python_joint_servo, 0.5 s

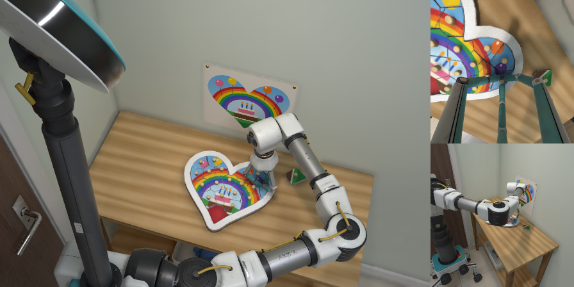R joints 90 63 -82 99 -99 94 -64, 540 -333 36, 3 -10 -99, 16 -98 10, 13, tips 0 -13 198, 10 6 198, -13 7 199. Torso joints 257. Base. Camera -310 -299 1472, 56 9 -82, 19 -98 2
arm.servo_j([1.574, 1.105, -1.438, 1.723, -1.724, 1.637, -1.125])
arm.gripper.move(0.013)
arm.move_thumb(0.000, -0.013, 0.198)
arm.move_index(0.010, 0.006, 0.198)
arm.move_middle(-0.013, 0.007, 0.199)
torso.move(0.257)
base.move(0.000, 0.000, 0.000)

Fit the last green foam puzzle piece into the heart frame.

arm.servo_j([1.575, 1.106, -1.438, 1.722, -1.723, 1.639, -1.127])
arm.gripper.move(0.021)
arm.move_thumb(0.000, -0.017, 0.199)
arm.move_index(0.015, 0.008, 0.199)
arm.move_middle(-0.014, 0.008, 0.200)
